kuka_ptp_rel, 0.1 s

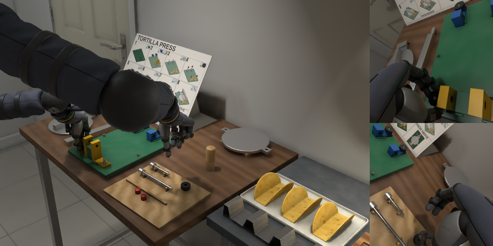R joints 56 62 -86 105 44 -36 36, 510 -250 132, 0 0 -100, 91 42 0, 36, tips 15 21 124, 24 73 125, 6 72 125, -10 40 67, -22 39 59. L joints 1 3 -44 101 -34 -95 80, 400 72 48, -1 0 -100, -76 -65 0, 23, tips 15 -25 124, 24 -65 126, 6 -61 125, -10 -41 66, -21 -39 59. Torso joints 920. Base. Camera -102 -989 699, 59 66 -46, 75 -66 0

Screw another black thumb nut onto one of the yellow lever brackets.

R: GRIP(35.9)
L: GRIP(4.4)
L: SET_thumb({thumb_x 0.0, thumb_y -6.0, thumb_z -1.0})
L: SET_index({index_x 0.0, index_y 2.8, index_z 0.0})
L: SET_middle({middle_x 0.0, middle_y 3.3, middle_z -0.8})
L: SET_ring({ring_x 0.0, ring_y 0.0, ring_z -2.0})
L: SET_little({little_x 0.0, little_y 0.0, little_z -2.0})
